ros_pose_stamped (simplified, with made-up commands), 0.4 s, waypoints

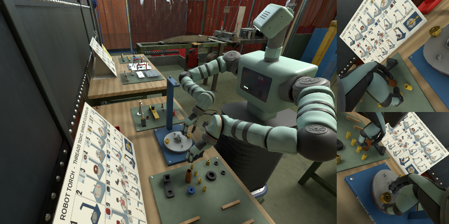R 460 3 72, -1 0 -100, 99 17 -1, 34, tips 10 16 104, 21 62 105, 5 62 105. L 515 172 66, 0 0 -100, -98 -19 0, 13, tips 14 -21 90, 14 -57 91, 5 -37 62. Base. Camera 781 569 624, -28 -79 -55, -95 32 1
right_pose: {position: {x: 0.4603, y: 0.0026, z: 0.0721}, orientation: {x: -0.644, y: -0.765, z: 0.003, w: 0.003}}
right_gripper: {position: 0.0341}
right_thumb: {thumb_x: 0.0105, thumb_y: 0.0156, thumb_z: 0.1038}
right_index: {index_x: 0.0205, index_y: 0.0622, index_z: 0.1050}
right_middle: {middle_x: 0.0052, middle_y: 0.0625, middle_z: 0.1053}
left_pose: {position: {x: 0.5150, y: 0.1717, z: 0.0658}, orientation: {x: 0.771, y: -0.637, z: -0.001, w: 0.001}}
left_gripper: {position: 0.0135}
left_thumb: {thumb_x: 0.0142, thumb_y: -0.0209, thumb_z: 0.0905}
left_index: {index_x: 0.0144, index_y: -0.0574, index_z: 0.0915}
left_middle: {middle_x: 0.0054, middle_y: -0.0367, middle_z: 0.0621}
base: {forward: 0.0000, left: 0.0000, turn_left: 0.000}

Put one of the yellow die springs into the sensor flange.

right_pose: {position: {x: 0.4603, y: 0.0031, z: 0.0945}, orientation: {x: -0.645, y: -0.764, z: 0.004, w: 0.002}}
right_gripper: {position: 0.0337}
right_thumb: {thumb_x: 0.0119, thumb_y: 0.0154, thumb_z: 0.1047}
right_index: {index_x: 0.0207, index_y: 0.0620, index_z: 0.1050}
right_middle: {middle_x: 0.0051, middle_y: 0.0629, middle_z: 0.1053}
left_pose: {position: {x: 0.5142, y: 0.1672, z: 0.0556}, orientation: {x: 0.770, y: -0.638, z: 0.001, w: 0.001}}
left_thumb: {thumb_x: 0.0142, thumb_y: -0.0208, thumb_z: 0.0905}
left_index: {index_x: 0.0144, index_y: -0.0574, index_z: 0.0914}
left_middle: {middle_x: 0.0054, middle_y: -0.0361, middle_z: 0.0620}
base: {forward: 0.0001, left: 0.0000, turn_left: 0.000}
